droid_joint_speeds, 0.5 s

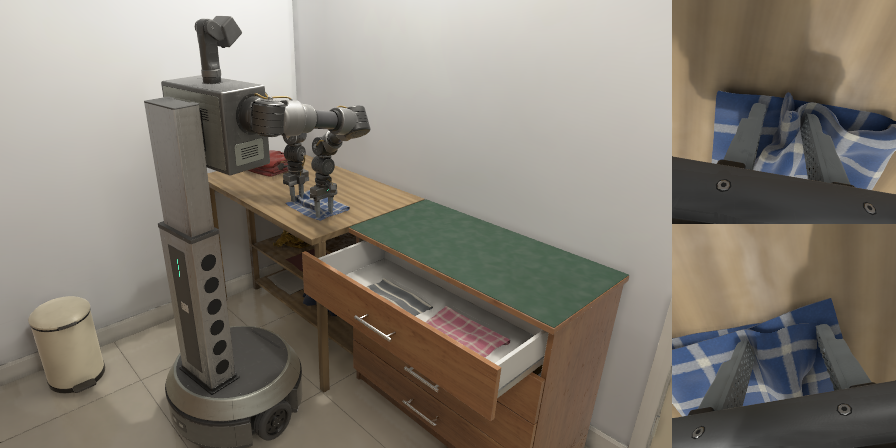R joints 81 9 -122 91 -56 -10 88, 464 -100 797, 0 0 -100, -99 11 0, 57. L joints 82 8 -123 84 -56 -5 72, 496 101 802, 0 0 -100, 100 -10 0, 34. Torso joints 807. Base. Camera -984 -1543 1670, 66 63 -41, 68 -73 -2

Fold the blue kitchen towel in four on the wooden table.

[0.00, 0.00, 0.00, 0.00, 0.00, 0.00, 0.00, 0.48, 0.03, 0.01, 0.01, 0.00, -0.01, 0.02, -0.02, 0.83, 0.000, 0.000, 0.000, 0.000]
